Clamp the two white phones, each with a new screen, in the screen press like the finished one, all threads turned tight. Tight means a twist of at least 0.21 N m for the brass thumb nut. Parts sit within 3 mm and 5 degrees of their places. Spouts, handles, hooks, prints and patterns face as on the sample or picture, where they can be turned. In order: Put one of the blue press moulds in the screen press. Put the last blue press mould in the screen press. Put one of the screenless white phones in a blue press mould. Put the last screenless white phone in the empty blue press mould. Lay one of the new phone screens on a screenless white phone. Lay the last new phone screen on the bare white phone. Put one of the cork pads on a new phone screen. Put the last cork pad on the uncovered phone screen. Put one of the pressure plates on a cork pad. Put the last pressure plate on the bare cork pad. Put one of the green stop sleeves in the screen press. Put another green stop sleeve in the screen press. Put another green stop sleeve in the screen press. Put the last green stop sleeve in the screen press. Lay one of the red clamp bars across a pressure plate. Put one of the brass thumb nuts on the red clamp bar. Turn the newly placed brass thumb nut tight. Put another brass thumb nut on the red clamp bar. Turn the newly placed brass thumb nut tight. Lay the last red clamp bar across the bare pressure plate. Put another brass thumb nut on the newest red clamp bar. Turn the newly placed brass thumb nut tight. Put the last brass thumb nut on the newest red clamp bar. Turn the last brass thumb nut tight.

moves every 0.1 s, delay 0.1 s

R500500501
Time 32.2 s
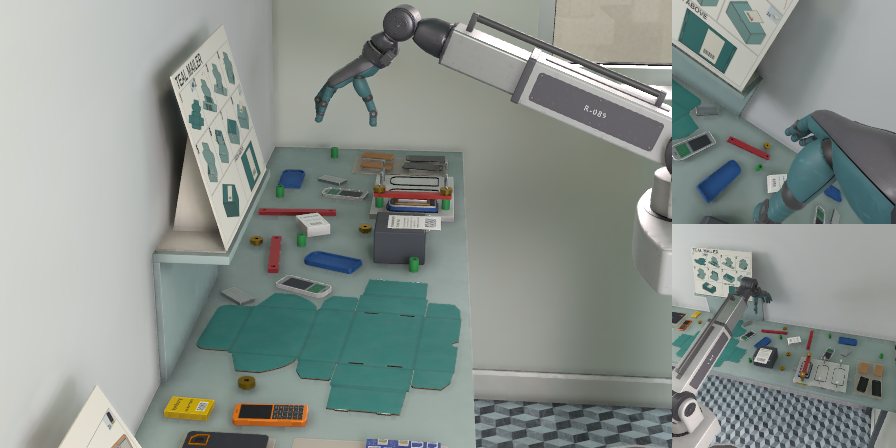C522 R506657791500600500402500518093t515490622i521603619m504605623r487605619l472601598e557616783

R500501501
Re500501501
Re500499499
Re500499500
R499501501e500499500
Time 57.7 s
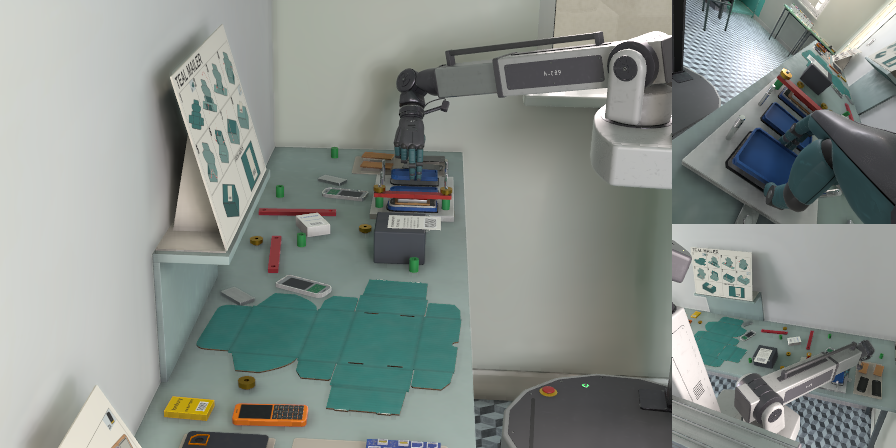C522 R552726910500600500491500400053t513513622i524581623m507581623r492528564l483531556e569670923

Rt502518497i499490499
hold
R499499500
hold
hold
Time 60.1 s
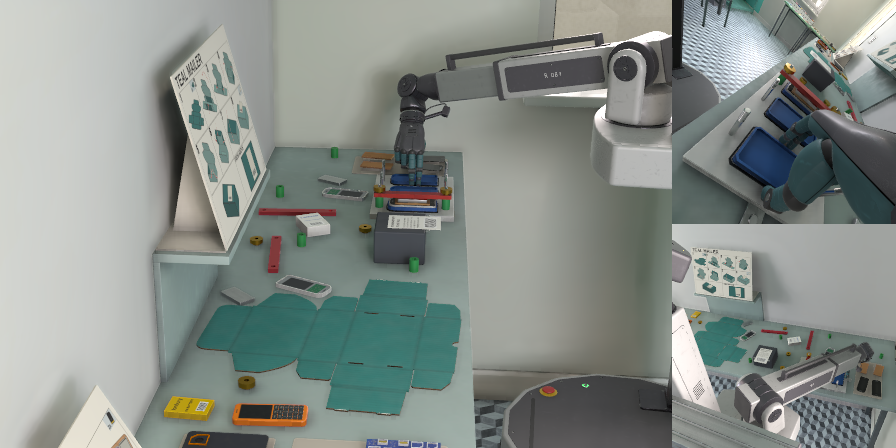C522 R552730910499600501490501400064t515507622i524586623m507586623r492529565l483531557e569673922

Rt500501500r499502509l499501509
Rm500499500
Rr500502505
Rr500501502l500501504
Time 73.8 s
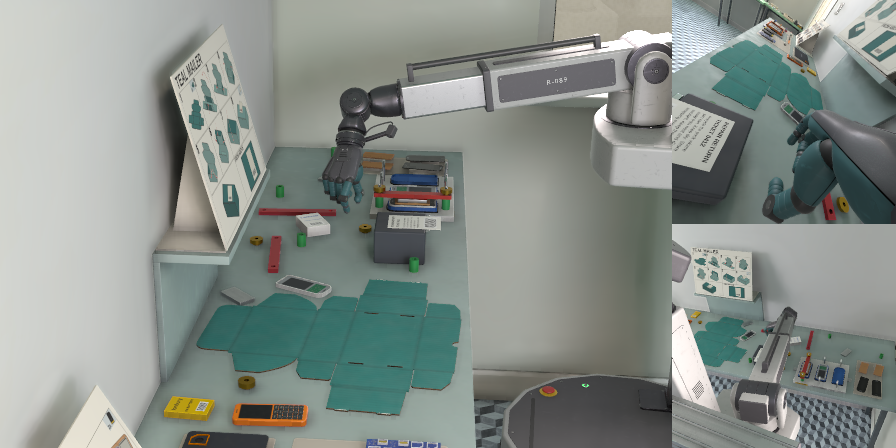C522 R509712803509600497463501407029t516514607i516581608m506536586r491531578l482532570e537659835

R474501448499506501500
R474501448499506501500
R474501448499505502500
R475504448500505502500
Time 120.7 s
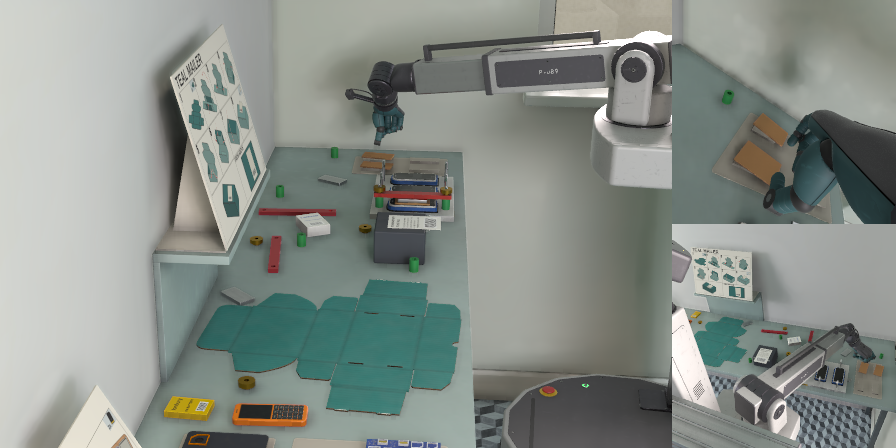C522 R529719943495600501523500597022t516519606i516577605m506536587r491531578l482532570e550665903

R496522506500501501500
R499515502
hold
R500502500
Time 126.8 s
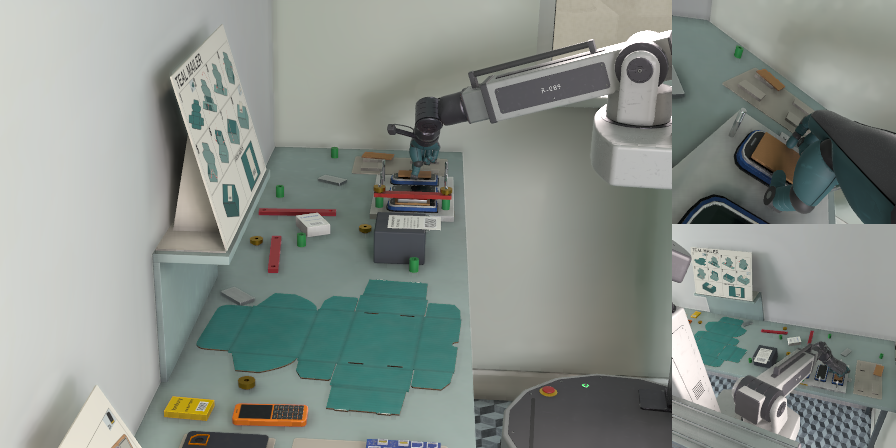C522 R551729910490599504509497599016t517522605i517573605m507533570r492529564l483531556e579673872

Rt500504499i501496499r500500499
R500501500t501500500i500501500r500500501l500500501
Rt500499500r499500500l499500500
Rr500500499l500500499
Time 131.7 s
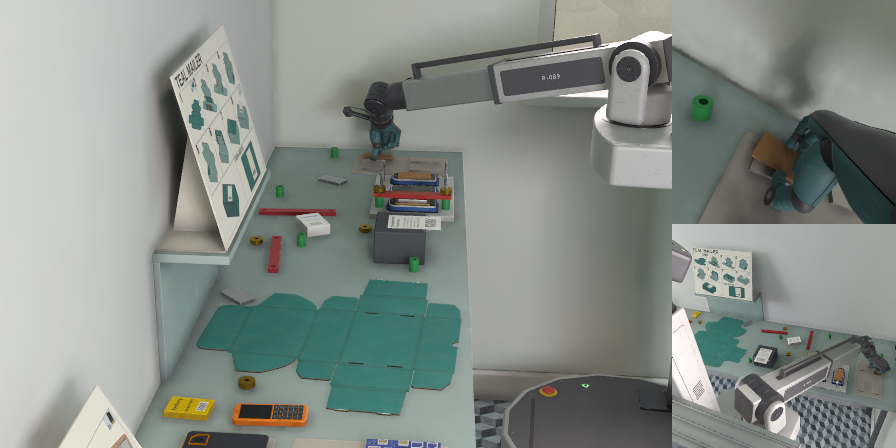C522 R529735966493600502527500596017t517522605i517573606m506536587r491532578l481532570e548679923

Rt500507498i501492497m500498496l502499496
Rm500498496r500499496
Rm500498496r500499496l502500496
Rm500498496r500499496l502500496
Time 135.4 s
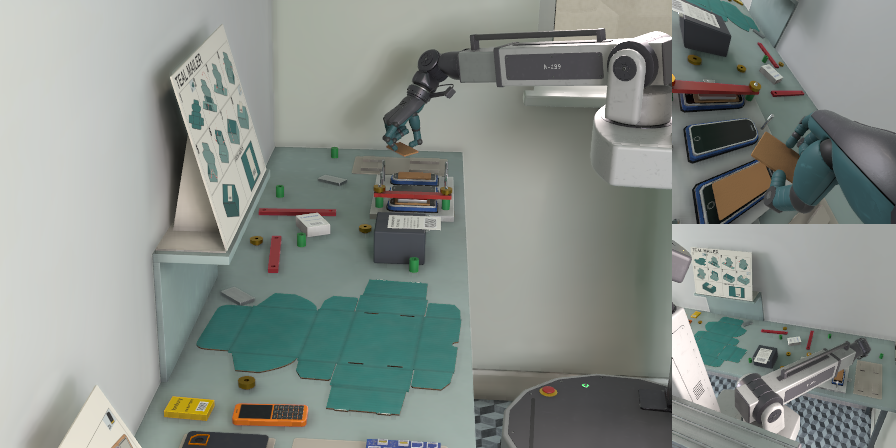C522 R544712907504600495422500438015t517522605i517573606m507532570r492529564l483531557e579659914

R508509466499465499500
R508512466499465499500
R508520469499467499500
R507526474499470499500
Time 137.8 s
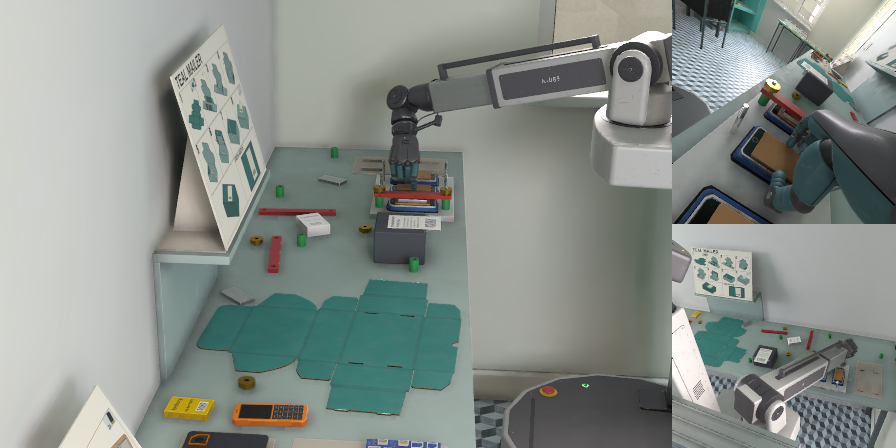C522 R549730888509599493492494400017t517521606i517575606m507532570r492529565l483531557e563676906

Ri500503500
Rm500500504r500500502l500500502
Rm500501508r500501506l500500506
Rr500501504
Rr500500503
R500500500499500500500
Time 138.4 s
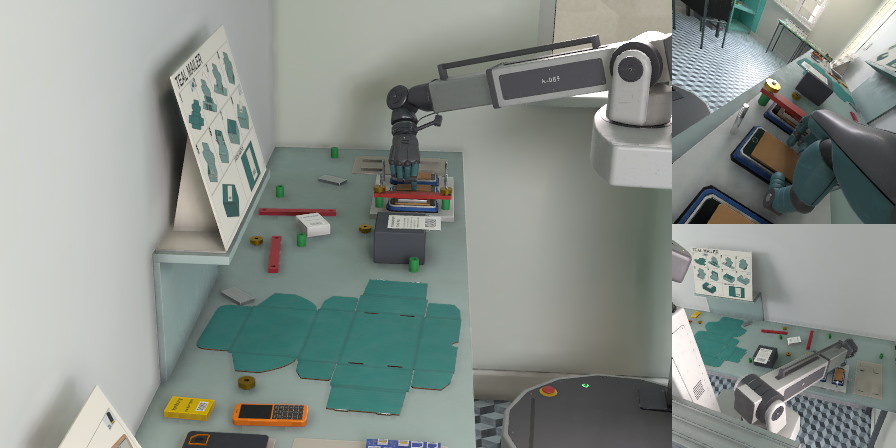C522 R549730888509599493492494400020t517520606i517577606m507533577r492529570l483531562e563676906

hold
hold
hold
R499493501
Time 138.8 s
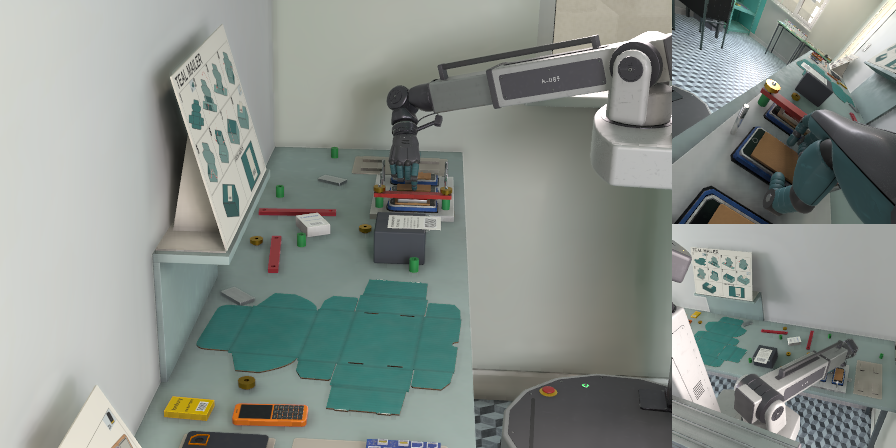C522 R549730888509599492492493401020t517520606i517577606m507533578r492529571l483531562e564676907

R499485501
R499474500m500501503r499501502l500500502
R499466500i500499500m500502506r499502504l499501504
R500462500m499503507r499502505l500501504
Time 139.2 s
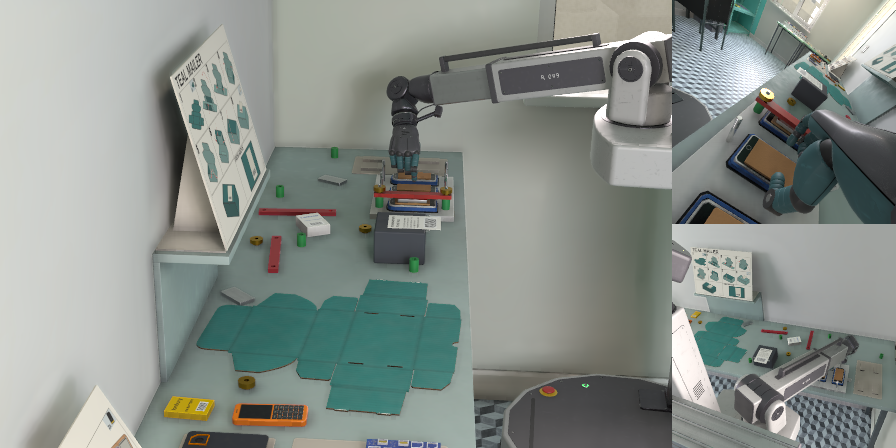C522 R549720888509599493492493401021t517520606i517577606m507534581r492530572l482531564e564667907

R499464500i499499499r500501503l500502504
R499472500m500502503r500501503l500501502
R499481500m500501502l500501502
Rr500500502l500500502
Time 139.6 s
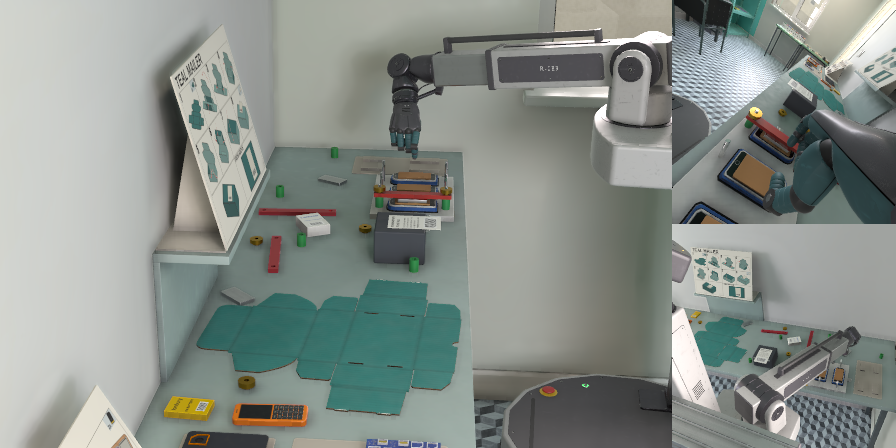C522 R549708888509599493492493401021t517520606i516576605m506536586r492531577l482532568e564657906

R499497501l500500503
R499500501
hold
B501500500
B509501500
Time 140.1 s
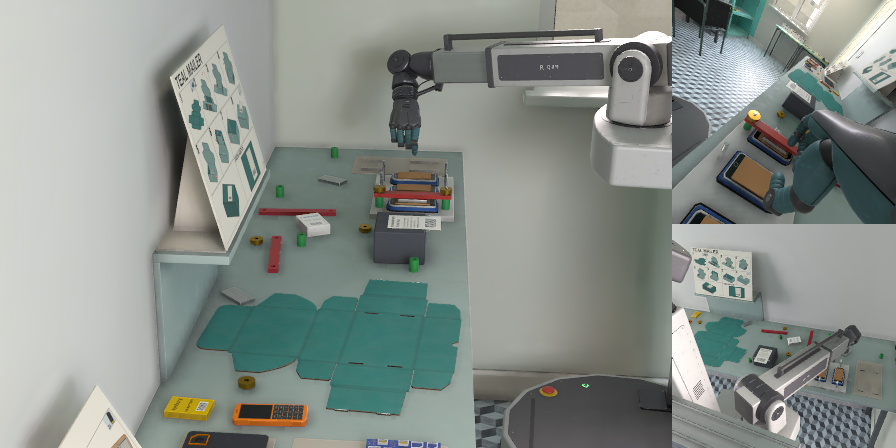C522 R549707888509599492492493401021t517520606i516576605m506536586r492531578l482532570e564657906

B521503500
B531505500
B531505500
B520503500
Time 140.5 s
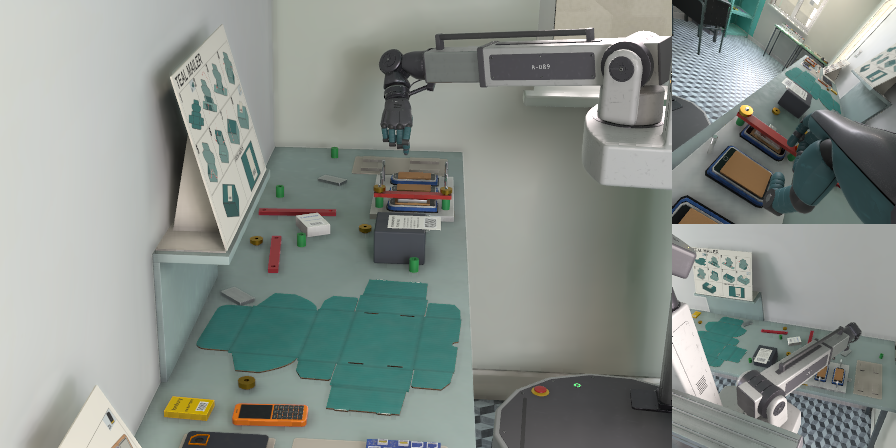C522 R542707888509599492492493401021t517520606i516576605m506536586r492531578l482532570e556657907

hold
hold
R503498500
hold
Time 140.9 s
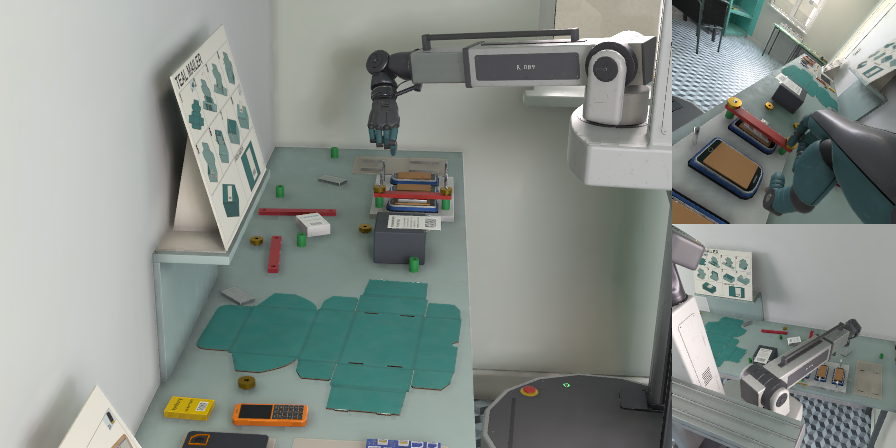C522 R537707888509599492492493401021t517520606i516576605m506536586r492531578l482532570e552657907

hold
hold
hold
R499500501
R494501505500501500500t500499500i500501500
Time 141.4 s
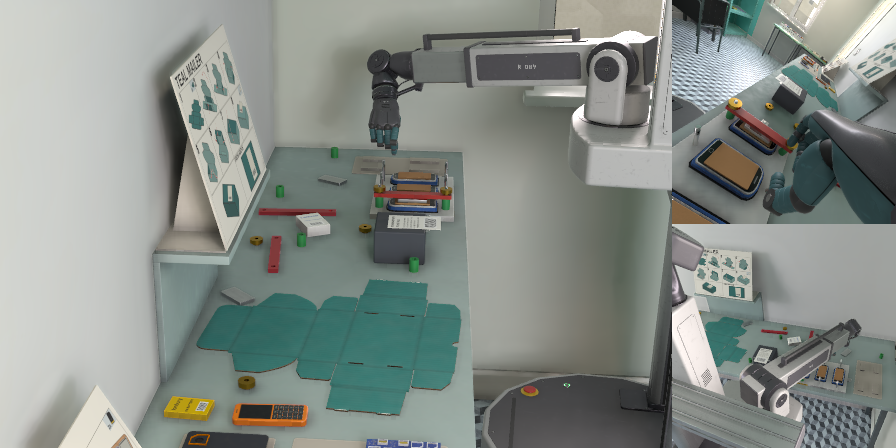C522 R537707888509599492492493401021t517520606i516576605m506536586r492531578l482532570e551657907

R487503511500503500500
R477506518501506501500
R469507525502509502500
R464508529502512502500
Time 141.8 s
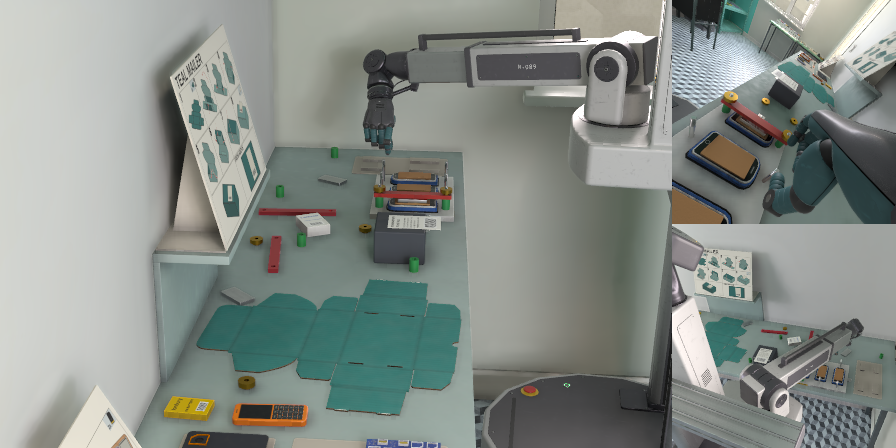C522 R530709894508599493486494401023t517519606i517577605m506536586r492531578l482532570e546658913

R462509532503515502500
R461511532503516503500
R461513531503516503500
R462516530503516502500
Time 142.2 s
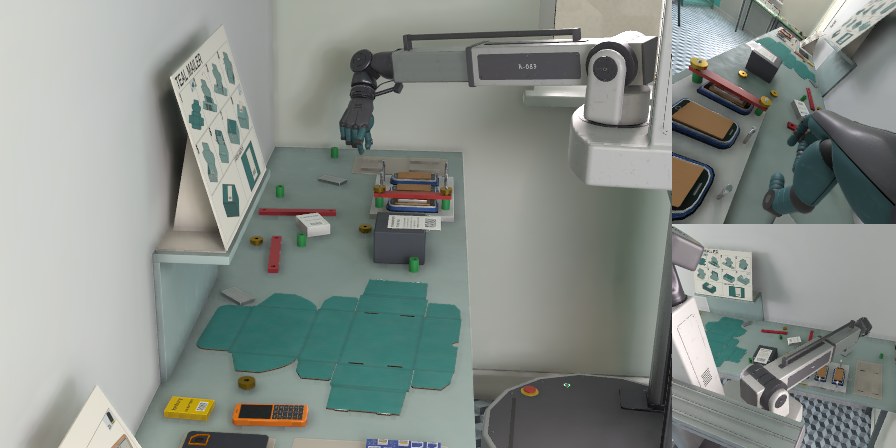C522 R514713907504600495466496406023t517519606i517577605m506536586r492531578l482532570e537661924

R464520529504515502500
R470525525504513502500
R477528519503511502500
R486526511502508502500
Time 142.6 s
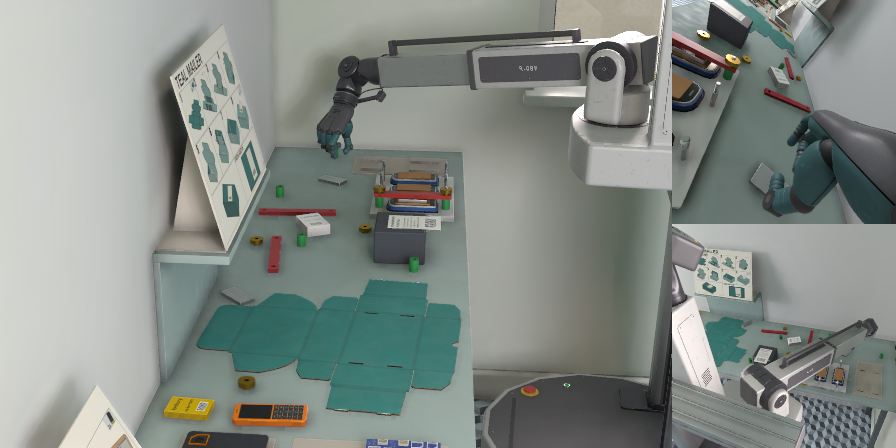C522 R501722918501600499449499414023t517519606i517577605m506536586r492531578l482532570e530669931

R494520505501505501500
R499510501
R500504500
hold
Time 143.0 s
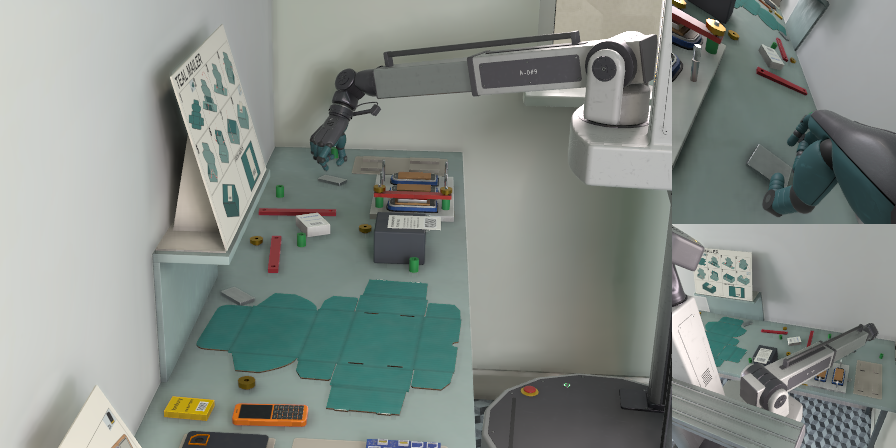C522 R498728921500600499443500418023t517519606i517577605m506536586r492531578l482532570e530673931

hold
R500506500501499500500
R501512500
R501518501
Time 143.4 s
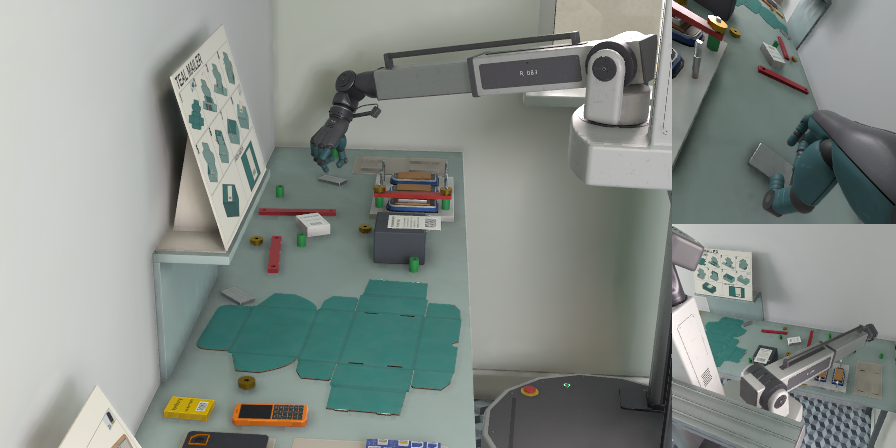C522 R498730920500600500444500417023t517519606i517577605m506536586r492531578l482532570e530674931

R501519501
R500515500
R500510500
R499505500
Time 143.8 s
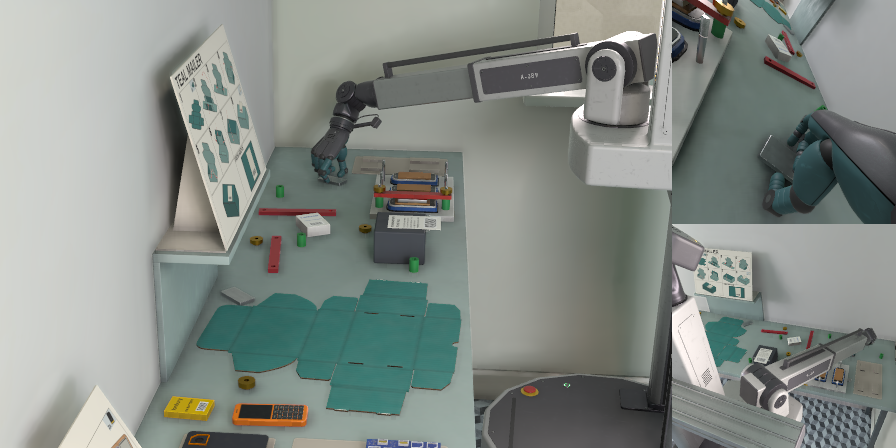C522 R499737921500600500444500417023t517519606i517577605m506536586r492531578l482532570e531680931

hold
Rt500502499i500498500
Rt500504498i500495500
Rt500504498
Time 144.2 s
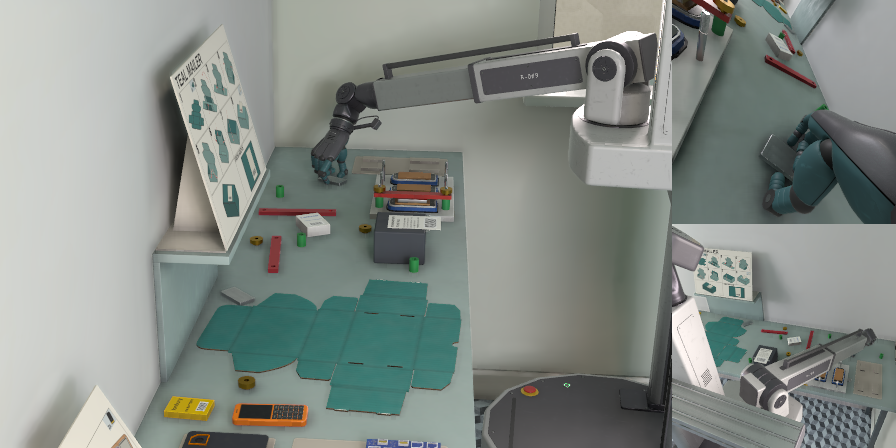C522 R499738921500600501444500417022t517520605i517577605m506536586r492531578l482532570e530681931

Rt500505499
Rt500505500i500496501
Ri501496500
Rt500499500i500499500
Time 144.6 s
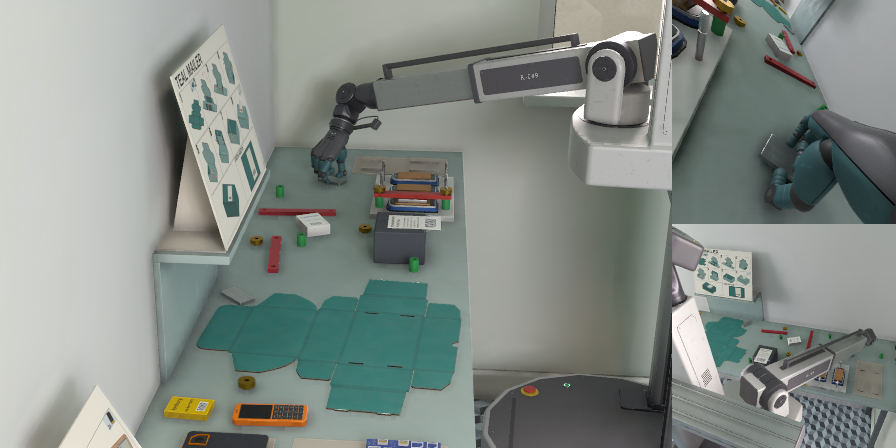C522 R498737920500600500444500417015t517525604i517573605m506536586r492531578l482532570e530681931

Rt500501499i500497499m500499498r500500497l501500499
Rt500502499m500498496r500499496l501499496
Ri500496499m500498496r500499496
Rt501503499m500498496r500499496l501499496
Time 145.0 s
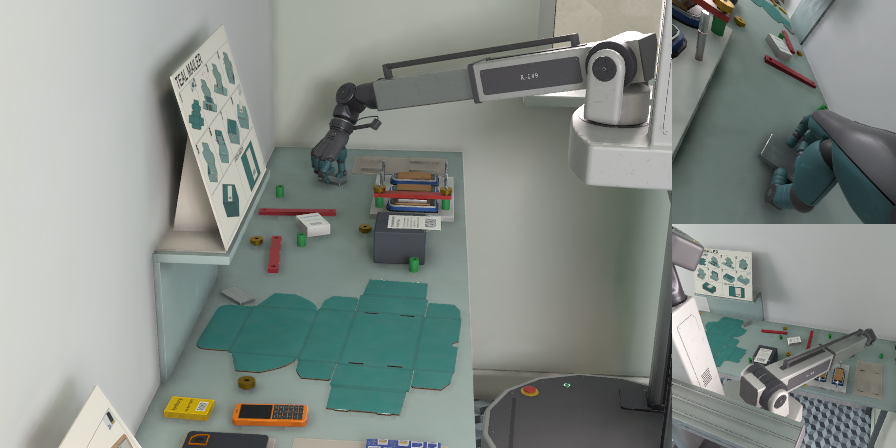C522 R498738921500600500444500417014t517525604i517573605m506535583r492531575l482531567e530681931

Rm500498496r500499496l501500496
Rm500499496r500499496l501500496
R500500501t500503499m501499496r500499496l501500497
R500493501m501499496r500499496l501500497
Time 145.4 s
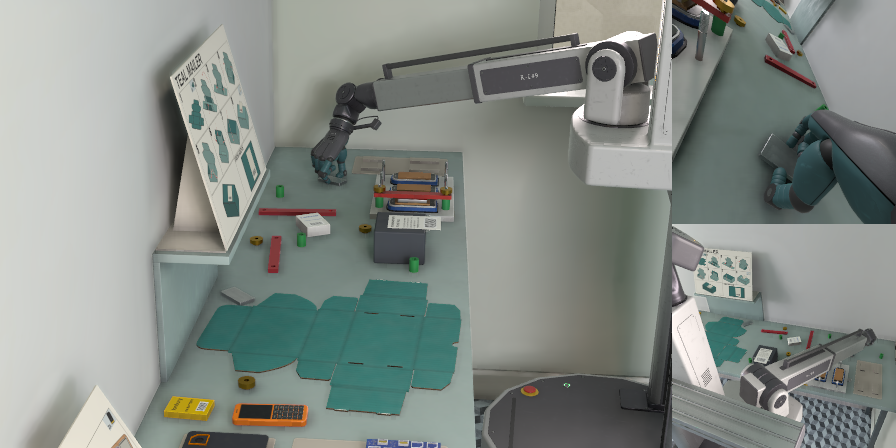C522 R499738921500600500444500417013t517525604i517572605m506533579r492529571l483531562e530681931

R501483500500499500500
R503469497500497500500m500500497r500500497
R507460495500494500500
R517457489500492500500
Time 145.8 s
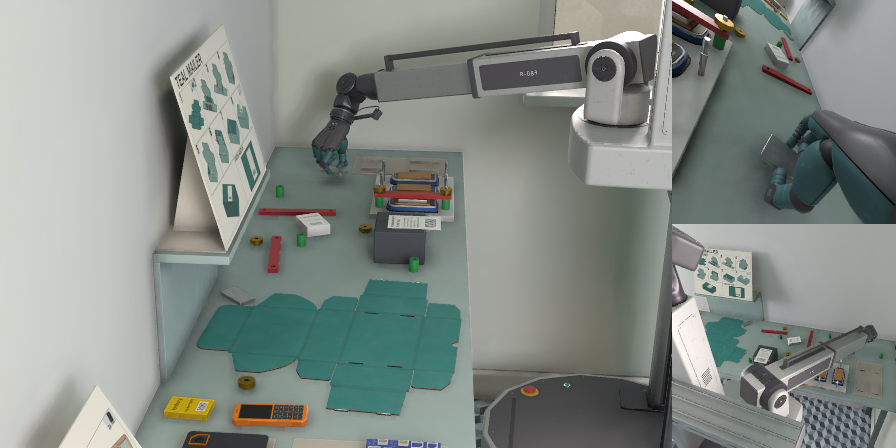C522 R500729920500600500446500416013t517525604i517572605m507532575r492529569l483531560e531675931

R527462483500491500500r500500497
R535471477500490499500
R540480474500489499500
R543489472499489499500
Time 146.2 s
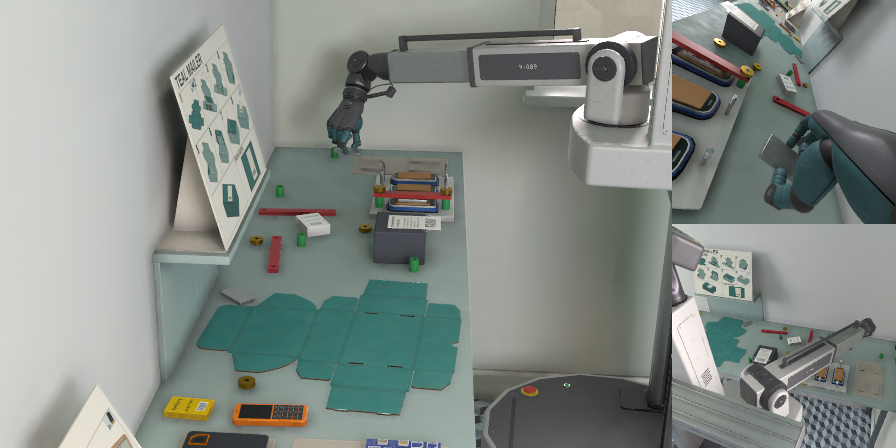C522 R511714912500600501458501409013t517525604i517572605m507533575r492529567l483531559e538661925

R545495471499488499500
R545500471499488499500
R544504472500489499500
R544509472500489499500
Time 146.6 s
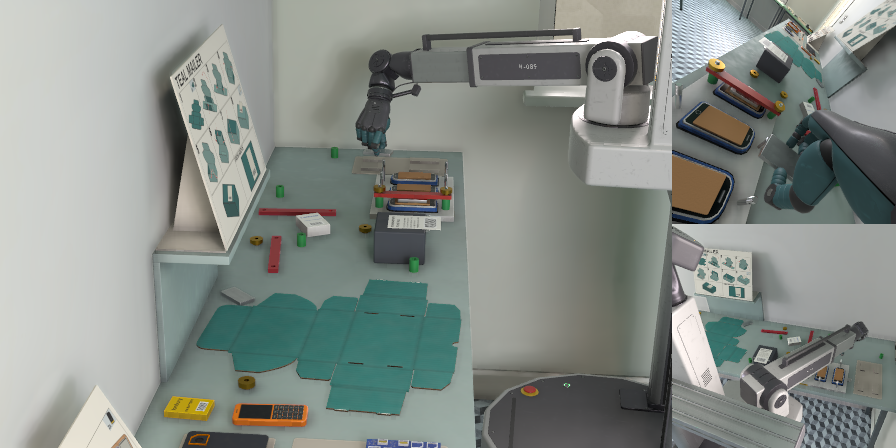C522 R530712900499600501474501404013t517525604i517572605m507533575r492529567l483531559e552658915

R543514473499490499500
R537521477499491499500
R528527482500492499500
R516526489500494500500
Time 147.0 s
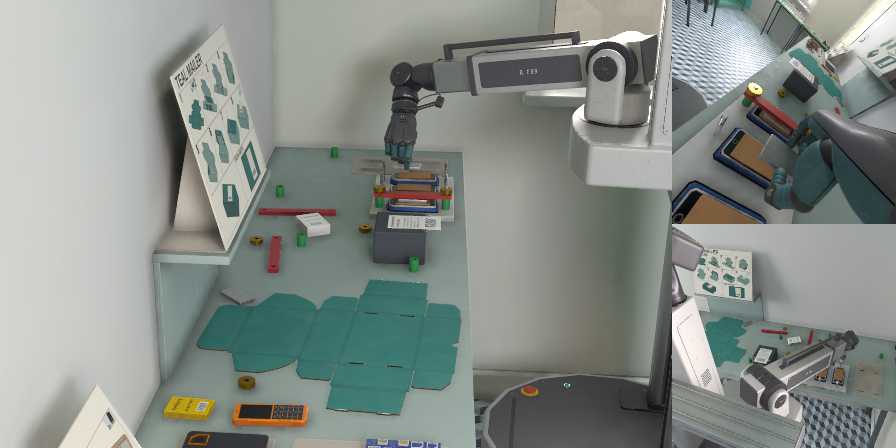C522 R547721889500600501489501401013t517525604i517572605m507533575r492529567l483531559e567665902

R507521496
R501512500
hold
hold
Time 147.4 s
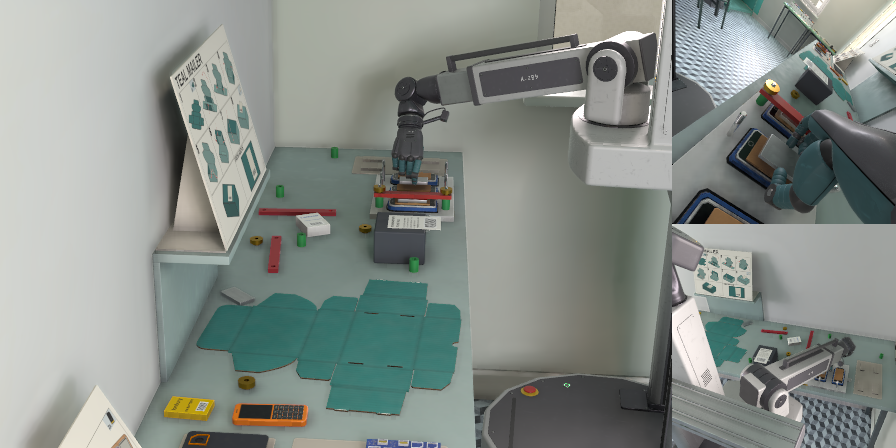C522 R549726888499600501491501400013t517525604i517572605m507533575r492529567l483531559e568669902

hold
R500501500
R500503500499499500500
R499505500
R499506500
R499505500
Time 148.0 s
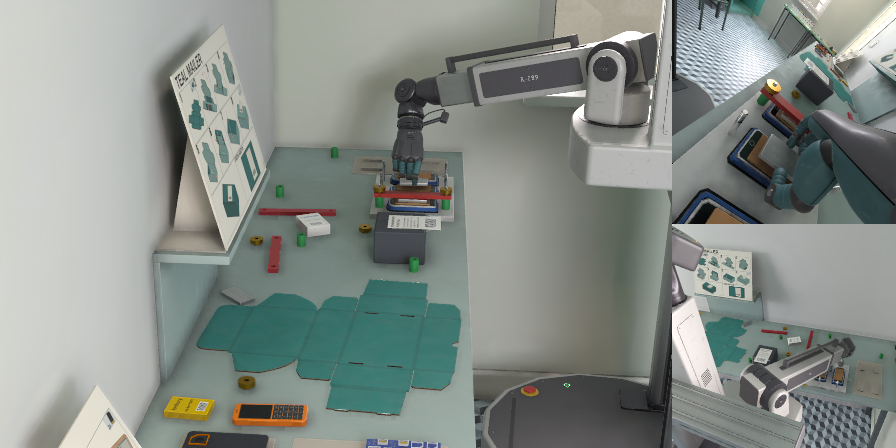C522 R549727888499600500492500400013t517525604i517572605m507533575r492529567l483531559e568671902

R500503501
R499502501
hold
R499501500t500502500i500498500r500500499
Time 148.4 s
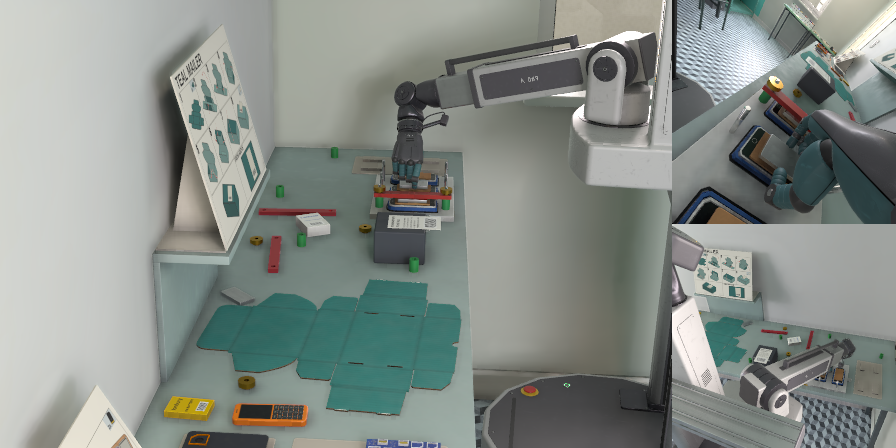C522 R549729888499600500492500400013t517525604i517572605m507533575r492529567l483531559e567672902

Rt501500500i500501500r500500501l501500500
Rt500499500r499500500l500500499
Rr500500499l499500500
Rt499499500i500501500r500500499l500500501
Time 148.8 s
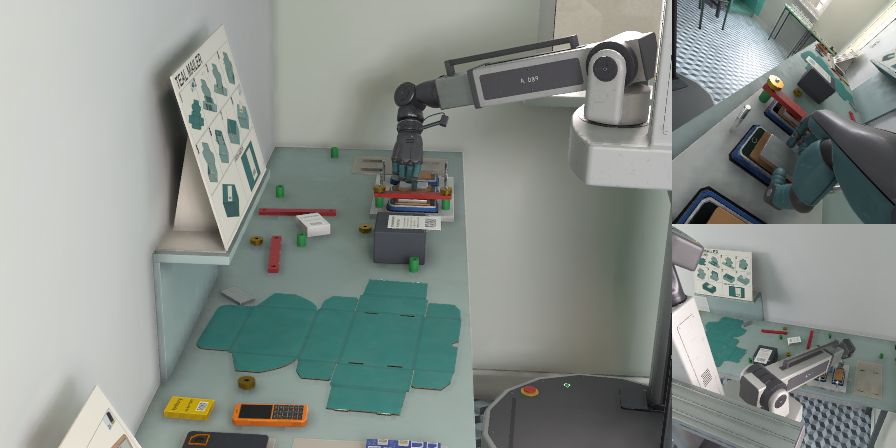C522 R549729888499600500492500400014t517524604i517574605m507533575r492529567l483531559e567672902

Rt500498501l500500501
Rt500497501i500503500
Rt500497501i500502500m500501504r500500503l500500502
Rm500502508
Rm499503509l500500506
Rm499502507r499502507l499501507
